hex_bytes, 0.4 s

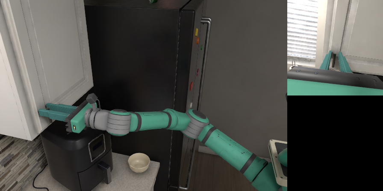R -343 435 705, -96 0 29, 29 0 96, 30. Camera 1019, 0 47 88, 100 0 0

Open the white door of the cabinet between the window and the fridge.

8087FC809800800800FFF
